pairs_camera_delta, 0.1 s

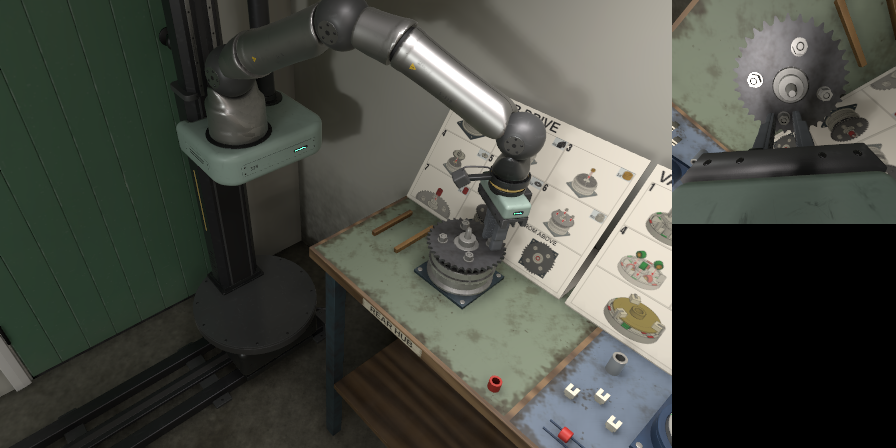R 298 27 971, -1 76 65, -16 -64 75, 24. Base. Camera 1559, 1 -76 -65

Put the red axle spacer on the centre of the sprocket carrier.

position x=+0 y=-8 z=-11 rotation rx=+0.0 ry=+0.7 rz=+0.0
